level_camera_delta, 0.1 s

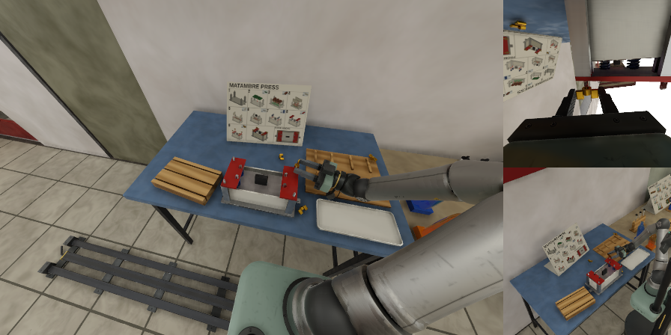R 179 473 410, -88 0 47, -47 0 -88, 43. Base. Head 12 50. Camera 1448, 0 76 65, 100 0 0

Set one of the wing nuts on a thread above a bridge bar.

R499506500500500500490 B500500500
